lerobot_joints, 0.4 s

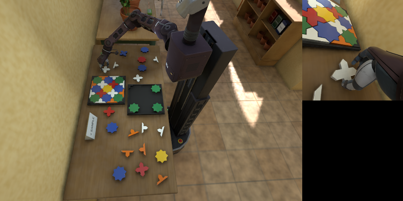R joints 64 71 -101 76 130 -24 -59, 467 -396 33, 0 0 -100, 85 52 0, 30, tips 12 10 104, 13 69 105, 5 37 63, -8 34 55, -18 33 50. Torso joints 739. Base. Camera 448 542 979, -21 -49 -85, -95 31 6
{"j1.pos": 63.7, "j2.pos": 71.2, "j3.pos": -101.0, "j4.pos": 75.6, "j5.pos": 130.4, "j6.pos": -24.4, "j7.pos": -58.9, "grip.pos": 37, "thumb_x.pos": 12.5, "thumb_y.pos": 10.0, "thumb_z.pos": 104.3, "index_x.pos": 12.8, "index_y.pos": 68.6, "index_z.pos": 105.1, "middle_x.pos": 5.1, "middle_y.pos": 36.7, "middle_z.pos": 62.6, "ring_x.pos": -8.2, "ring_y.pos": 33.8, "ring_z.pos": 55.5, "little_x.pos": -18.2, "little_y.pos": 32.8, "little_z.pos": 50.3, "t1.pos": 739.0, "forward.pos": 0.0, "left.pos": 0.0, "turn_left.pos": 0.0}

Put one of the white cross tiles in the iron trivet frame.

{"j1.pos": 62.2, "j2.pos": 70.6, "j3.pos": -100.1, "j4.pos": 74.7, "j5.pos": 131.5, "j6.pos": -24.2, "j7.pos": -60.4, "grip.pos": 38, "thumb_x.pos": 12.6, "thumb_y.pos": 9.7, "thumb_z.pos": 104.3, "index_x.pos": 12.8, "index_y.pos": 68.6, "index_z.pos": 105.0, "middle_x.pos": 5.1, "middle_y.pos": 36.6, "middle_z.pos": 61.9, "ring_x.pos": -9.1, "ring_y.pos": 33.9, "ring_z.pos": 55.6, "little_x.pos": -17.9, "little_y.pos": 32.8, "little_z.pos": 49.6, "t1.pos": 739.0, "forward.pos": 0.0, "left.pos": -0.1, "turn_left.pos": 0.0}
